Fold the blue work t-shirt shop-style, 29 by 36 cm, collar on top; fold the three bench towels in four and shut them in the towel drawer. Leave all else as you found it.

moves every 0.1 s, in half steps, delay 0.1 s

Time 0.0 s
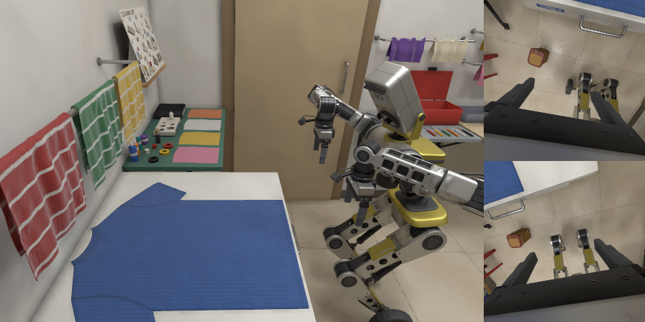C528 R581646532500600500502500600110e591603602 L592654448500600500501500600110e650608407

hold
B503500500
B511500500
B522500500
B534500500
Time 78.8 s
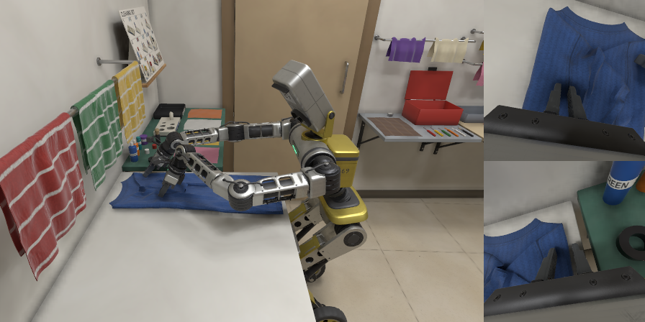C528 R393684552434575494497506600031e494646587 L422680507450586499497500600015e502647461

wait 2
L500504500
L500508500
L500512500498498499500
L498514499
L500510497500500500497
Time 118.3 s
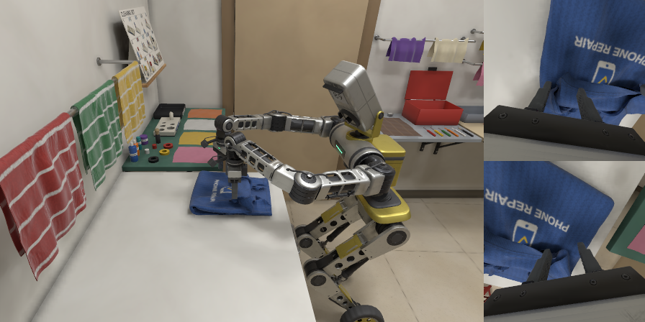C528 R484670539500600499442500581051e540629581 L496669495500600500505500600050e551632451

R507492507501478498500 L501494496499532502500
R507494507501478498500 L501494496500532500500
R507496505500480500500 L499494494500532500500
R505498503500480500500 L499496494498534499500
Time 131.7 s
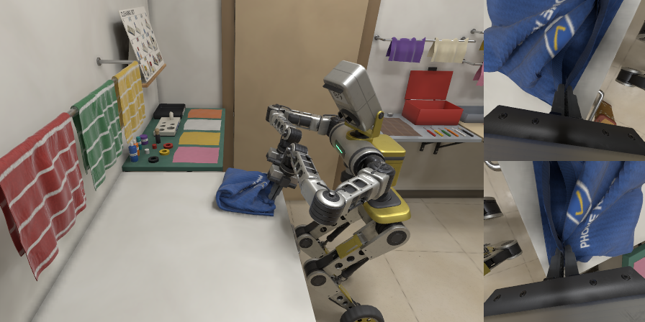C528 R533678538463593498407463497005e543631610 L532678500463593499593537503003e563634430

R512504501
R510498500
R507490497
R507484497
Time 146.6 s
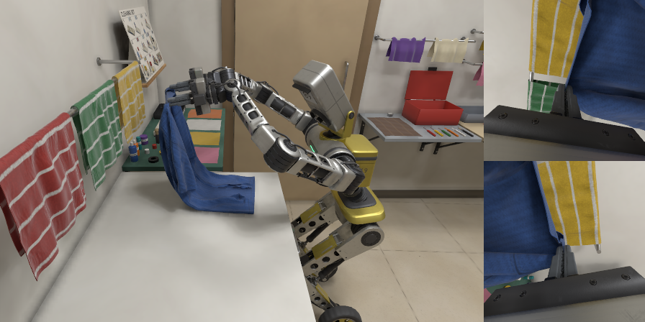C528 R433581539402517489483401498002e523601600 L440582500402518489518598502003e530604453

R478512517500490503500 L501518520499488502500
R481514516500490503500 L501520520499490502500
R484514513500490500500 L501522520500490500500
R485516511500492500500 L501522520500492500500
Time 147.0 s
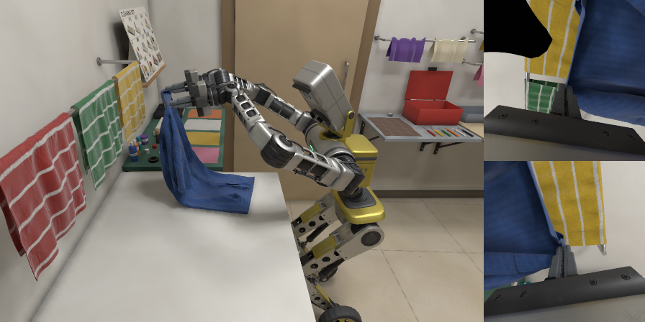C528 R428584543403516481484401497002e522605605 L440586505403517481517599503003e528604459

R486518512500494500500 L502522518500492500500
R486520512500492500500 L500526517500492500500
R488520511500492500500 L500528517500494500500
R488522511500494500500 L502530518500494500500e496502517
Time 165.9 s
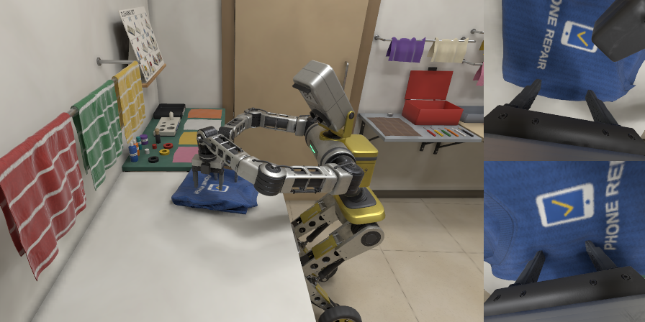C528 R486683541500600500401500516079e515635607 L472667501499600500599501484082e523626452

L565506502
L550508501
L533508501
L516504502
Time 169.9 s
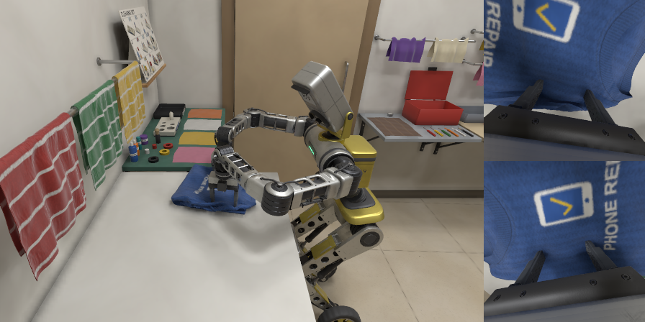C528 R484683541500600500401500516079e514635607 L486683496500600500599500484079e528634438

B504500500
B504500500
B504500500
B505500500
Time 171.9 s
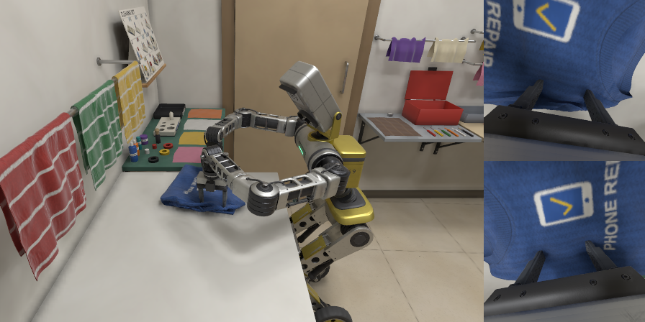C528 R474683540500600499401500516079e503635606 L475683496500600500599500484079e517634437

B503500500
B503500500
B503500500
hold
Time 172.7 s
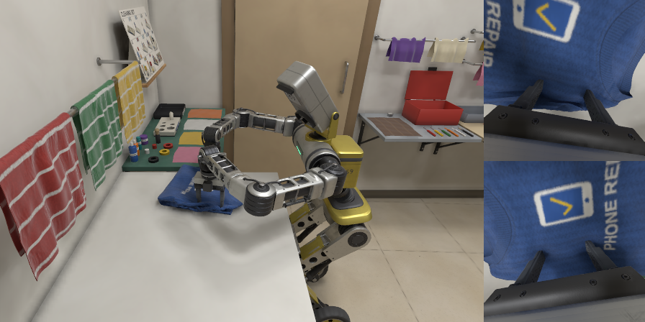C528 R472683540500600499401500516079e501635606 L473683496500600500599500484079e515634437

hold
hold
hold
R500500500
hold
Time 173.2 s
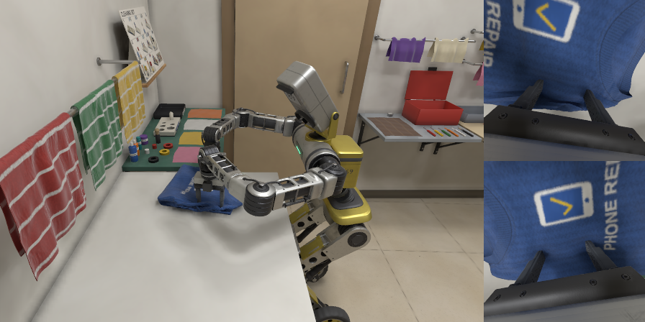C528 R471683540500600499401500516079e500635606 L473683495500600500599500484079e515634437

R496502499 L497502500
R491504499500498500500 L496502499500498500500
R487502498500496500500 L491506499
R484502498500496500500 L490506498500496500500
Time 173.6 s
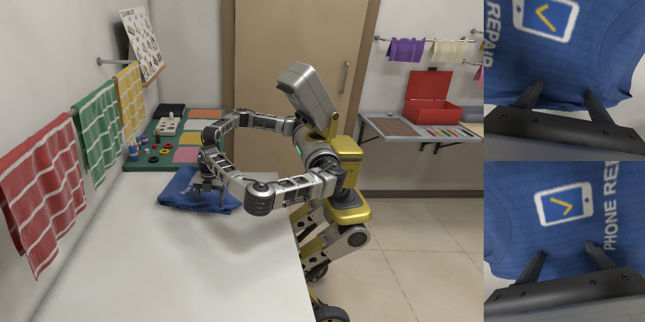C528 R471683540500600500401500516079e500634606 L472683495500600500599500485079e515634437

R480502498502496501500 L487506498
R478502497502494501500 L485506497500496500500
R475502497500494500500 L482506497500494500500
R471502496500494500500 L481504496500494500500
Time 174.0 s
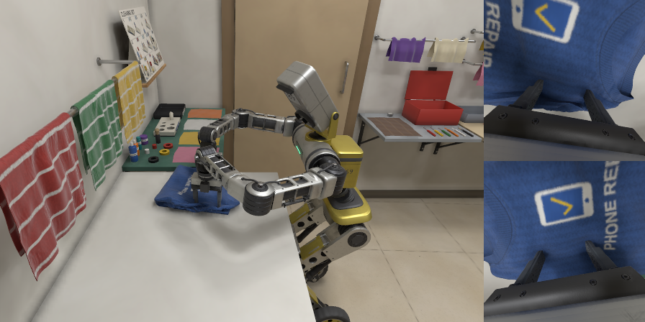C528 R467683540500600500401500512079e500634603 L470683495500600500599500487079e514634438

R468502497500494500500 L478504497498494499500
R465502497500492500500 L476504496500494500500
R463502496500492500500 L475504497500492500500
R465502495500494500500 L475504497500492500500
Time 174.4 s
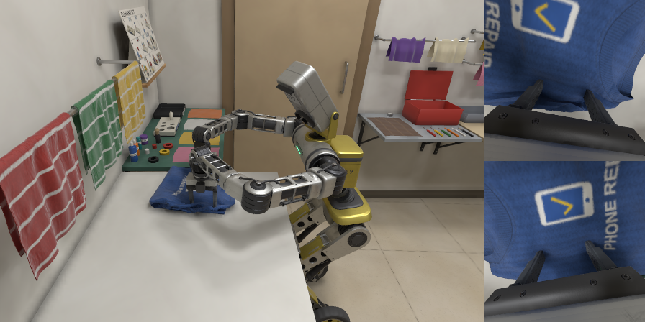C528 R460683539500600500400500508079e499635599 L465683494500600500600500492079e513634440

R465502495500494503500 L475504497499494502500
R463502496501494506500 L475504497499494504500
R462500495500494507500 L473502496500494507500
R462500495500494507500 L472502498500494507500
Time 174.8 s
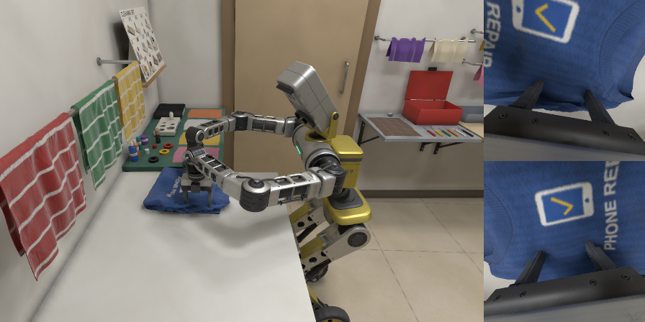C528 R453683538499600500400499503079e498635594 L460683494499600500600501497079e511634443

R462498495500494510500 L470500498500496507500
R461496497500494510500 L470498498500496510500
R462496498500496510500 L470498498500494510500
R462498498500496510500 L467498499500494510500
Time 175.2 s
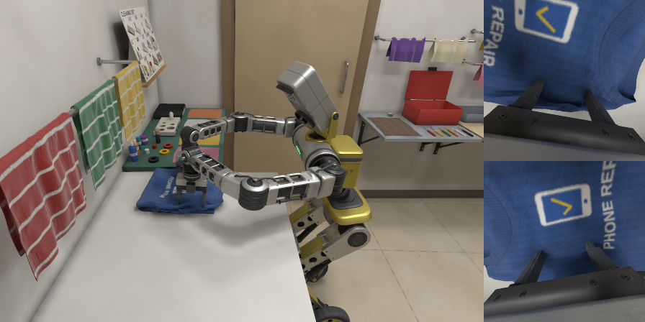C528 R445682537493600500400493499079e498634589 L454683493493600500600507501079e511634445

R462496498499498512500 L466496500499498512500
R462496498500500514500 L464496499500500514500
R462494498500500514500e501490491 L464496499498500516500e502492504
R464496499500498514500 L464496499498500516500
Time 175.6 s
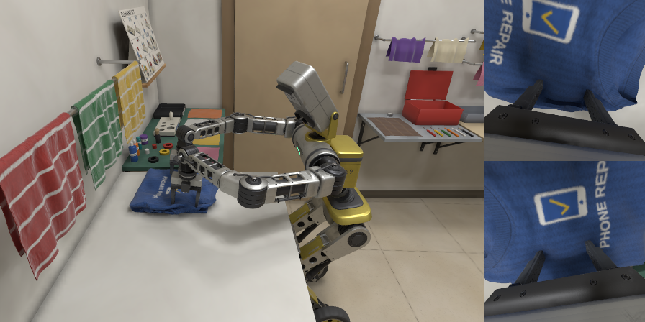C528 R437681537485599500401485497079e498634586 L447682493485599500599515503079e510634447

R464494499500500514500 L462494498500500514500
R464496499500500514500 L464496499500500514500
R465496497500500514500 L466496500500500514500
R468496500500500514500 L467496499500500514500
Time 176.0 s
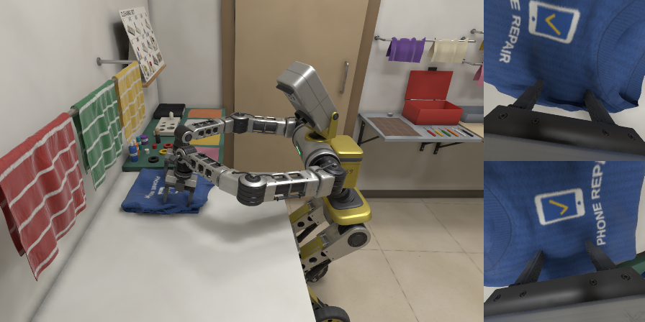C528 R429680536475597499403475497079e498632583 L439681493475597499597525503079e509633448

R468496500500500514500 L467496499500500514500
R468496500499500512500 L470496501499500512500
R474498499499500509500 L476498500500500510500
R484498498500500507500 L484500498500500507500
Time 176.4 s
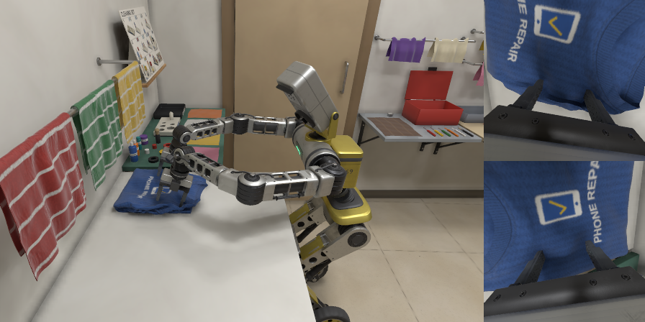C528 R423679537466594499406466497079e498633581 L432679493466594499594534503079e508633450

R493500500 L491500499
R496500499
hold
hold
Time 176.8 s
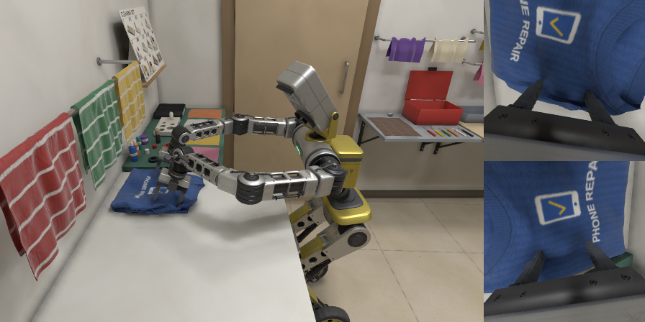C528 R420678536463593499407463497079e498633580 L430679493463593499593537503079e508633451

hold
L498502499
hold
R498502499
R497504500
hold
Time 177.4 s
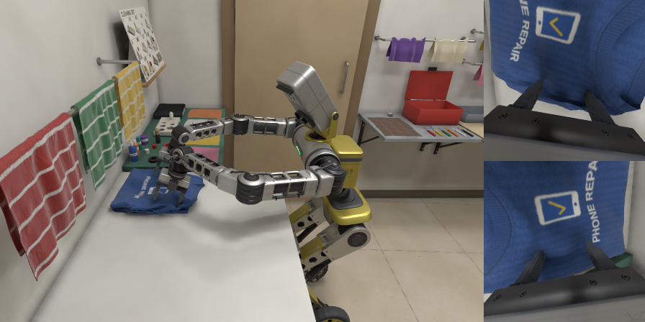C528 R420678536463593499407463497079e498633580 L430679493463593499593537503079e508633451

hold
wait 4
R501488498500500503500 L500488500500500503500
R503474500499500504493 L503474500499500504493
R507458500499500504500 L506456499501500506500
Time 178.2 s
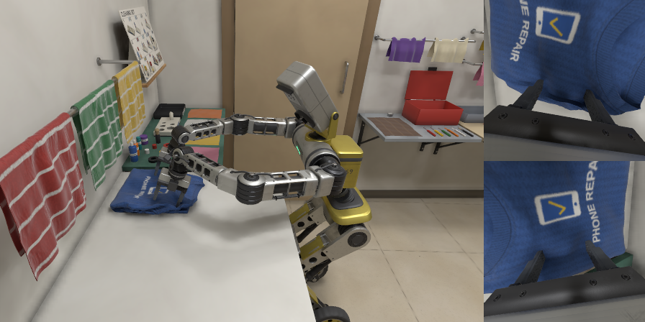C528 R420678536463593499407463497079e498632580 L430678493463593499593537503079e508633450

R509450501500500507496 L507448500500500507490
R507448500500500514500 L504448501500500514500e509474484
R503454502499500522496e503472541 L500452503499500522496e514476476
R502458504499500526500 L498458499499500529500e517482468
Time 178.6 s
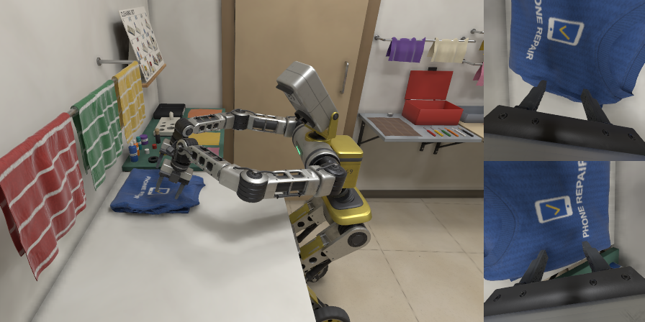C528 R422668536456590499410456497067e499628585 L431668493456590499590544503068e510628447

R503462502498500530496 L497462500500500532496
R502466504499500533500 L497462500499500533500
R502466504499500533496 L496464502499500533496
R501466506499500533500 L496468502499500533500
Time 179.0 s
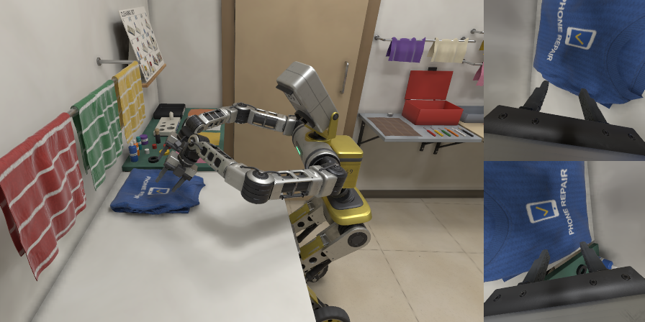C528 R422659537437578498422437498059e500624595 L431659493437578498578563502060e514626441

R501468506499500533497 L496468502499500533497
R501472506499500533500 L496468502499500533500
R501470506499500533497 L495468504500500534497
R498470506499500533500e507494522 L493470503499500533500
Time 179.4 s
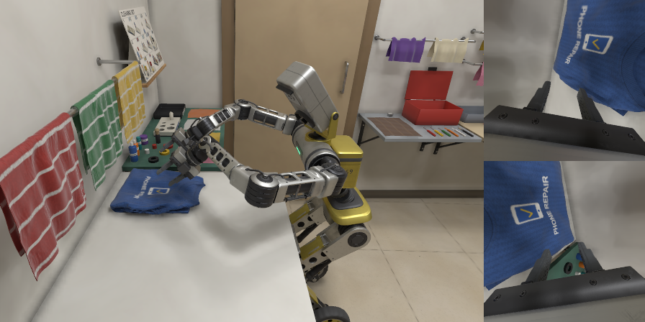C528 R423652538420559497441420498052e501622603 L430652493419559497559581502053e516626436

R498470506499500533500e506492516 L494470501499500533500
R498472503499500533500 L493472500499500533500
R498472503500500534497 L489474502499500533497
R494474505500500534500 L486472502499500533500
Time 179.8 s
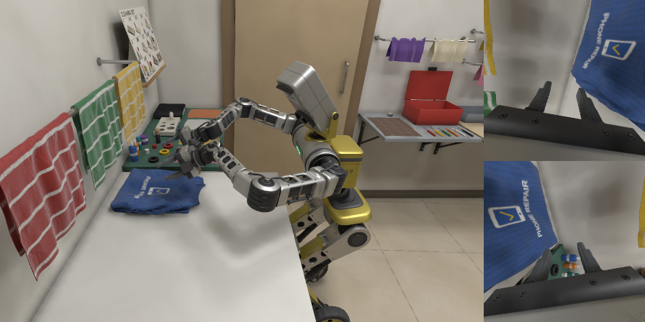C528 R423645539407537497463407499049e503622607 L429646494407537497537593501050e518628434

R491474506499500533500 L486472502500500534500
R489474505499500533500 L484472501500500534500
R489474505499500533497 L484474501499500533497e495516504
R489474505499500533500 L483474500497500535500e493512510
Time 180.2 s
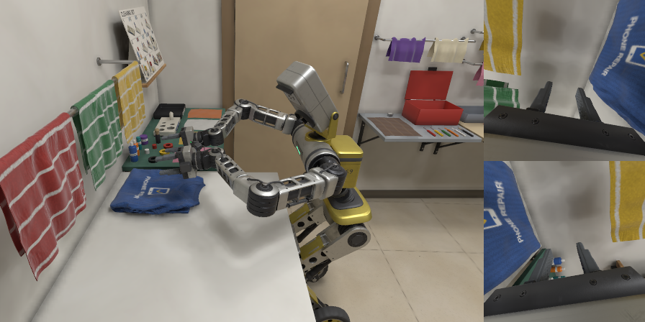C528 R421640540401513497487401500046e503624608 L426640494401513497513599501047e517632434

R489472505499500533500e496516495 L482474502497500535500e491520509
R488476504499500533500e496514495 L482474502499500533500e490526510
R489472502499500536500e494514491 L484472501500500534500e492520514
R489478502500500534500 L484476501500500534500e490522515
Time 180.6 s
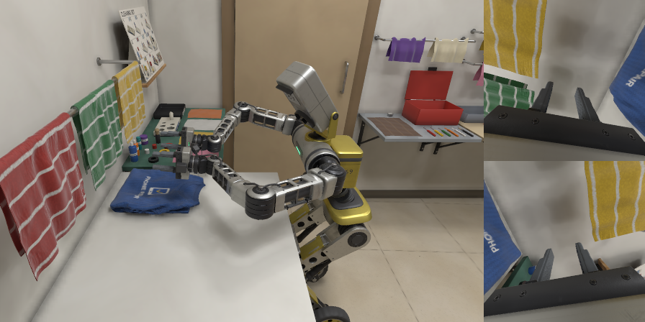C528 R418633541401487497513401501043e502628608 L422634494401487497487599500044e515636436

R489474502499500533500 L484474501499500533500
R488474504499500533500 L484474501499500533500
R486474502499500533500 L484474501499500533500
R484476501499500533500 L483476500497500535500
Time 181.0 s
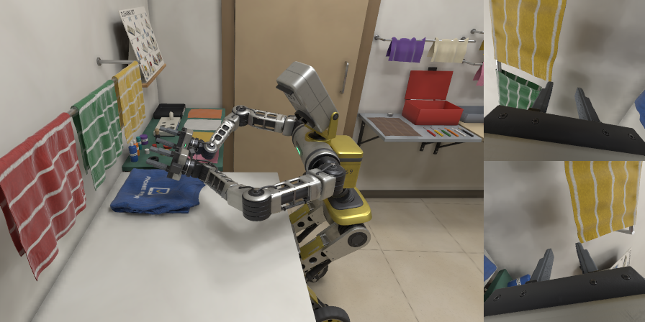C528 R416628542407463497537407501043e500632605 L418628495407463497463593499044e513641440

R485474504499500533500 L483476500497500535500
R483478503499500533500e490516461 L482476502500500534500
R484478501499502533500e494514459 L483476500500500532500
R487482501499500526500 L487482501499500526500
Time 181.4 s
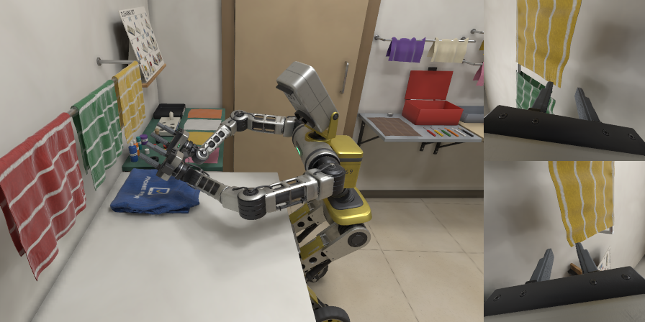C528 R412623543420441498559420502043e499636599 L414623495420440497440580498044e510645447

R492486501499500519500 L490486500499500519500
R494492501500500510500 L494494501500500510500
hold
hold
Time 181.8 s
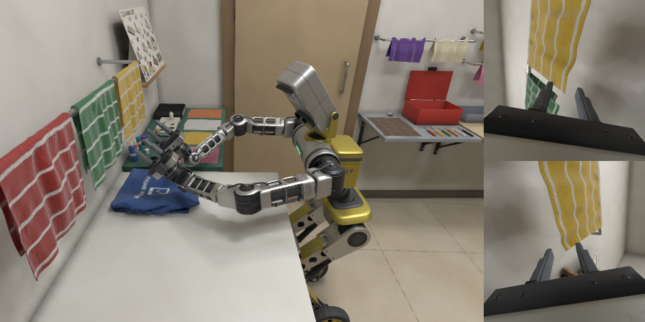C528 R410620543429429498571429502043e498639593 L412620495430429498429570498044e507646454

hold
L500500500
hold
hold
R502498501 L499500502
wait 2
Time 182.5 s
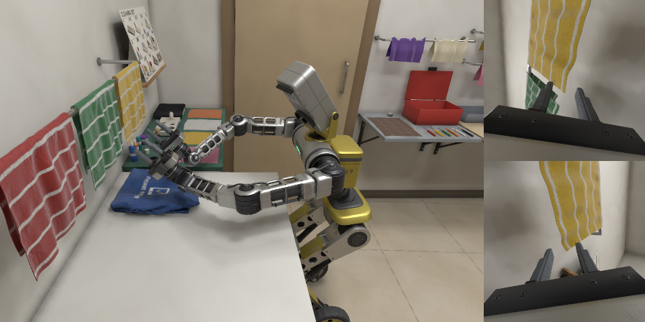C528 R410620543429429498571429502043e498638593 L412620495430429498429570498044e507646454

hold
R490496500 L492496497
R481488499 L483490496
R474482499 L476484496
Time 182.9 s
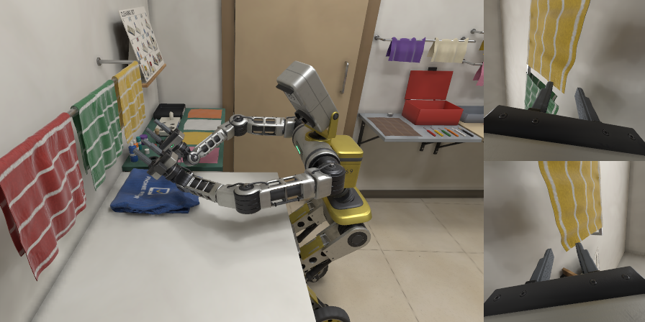C528 R409619543429429498571429502043e498638592 L411619495430429498429570498044e507646454

R471478499 L473480496498500499500
R471478499 L475480497
R477480498 L481480496
R483482500 L486482500
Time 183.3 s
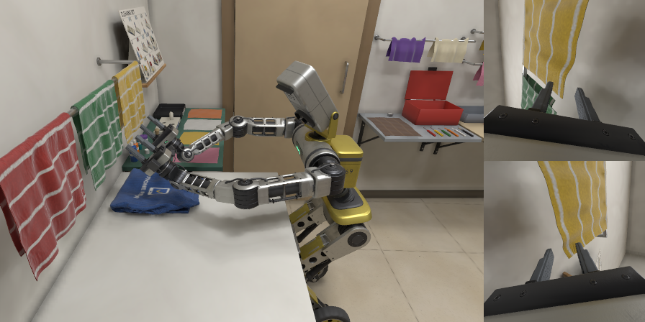C528 R403614543429429498571429502043e498638587 L405615494430429498429570498044e506644458

R487484501500500500495 L490484498500500500495
R493486500 L493486500
R498486499500500500487 L498486499500500500487
R504488501 L506488499
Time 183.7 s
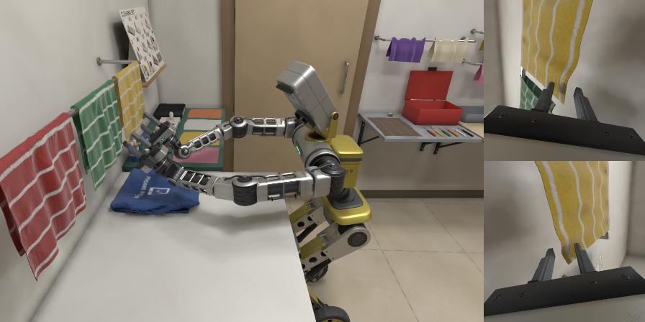C528 R401611543429429498571429502026e498637584 L403612494430429498429570498027e505642461

R509490501500500500488 L510490500500498500487
R512490501 L512490501
R510488502500500500494 L510490500500500500494
R509490501 L508492499
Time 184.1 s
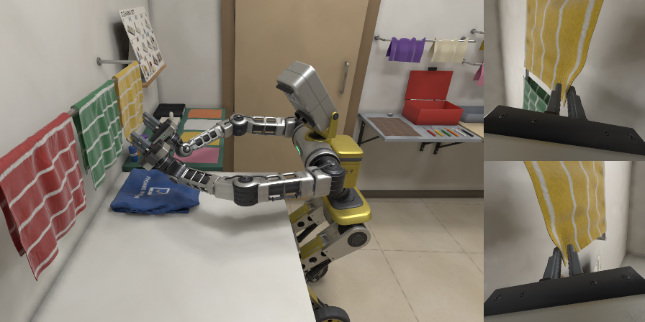C528 R403608543429429498571429502005e498635588 L406609494430429498429570497005e506641458

R507494500500500500495 L507494500500500500495
R504496501 L504494501
R502496501 L503496500
R501498498
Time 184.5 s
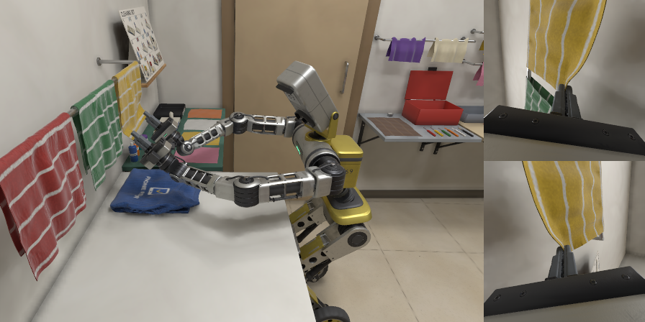C528 R404607543429429498571429502002e498634589 L407608494430429498429570497002e506641457

hold
hold
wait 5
R514496500500500497500 L512496501501500496500e504486481
R529492501499500492500e505476538 L526490501500500490500e512482459
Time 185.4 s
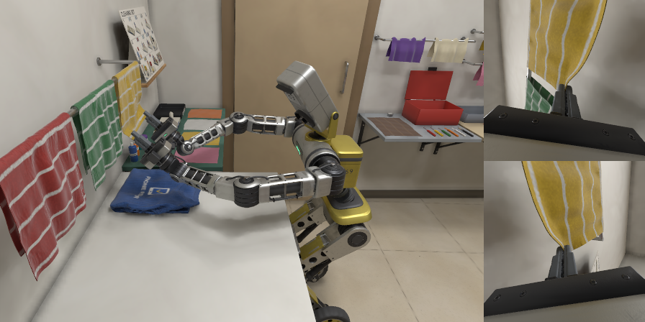C528 R404607543429429498571429502002e498634589 L407608494430429498429570497002e506641456

R547484503500502486500e510462556 L543480501500500486500e520482443
R558482501503500482500e514460564 L553478501502502484500e524480438
R564476503501500481500e517462559 L559474503501502481500e524474441
R562474502501500481500e519464550 L559474503499500480500e526472450
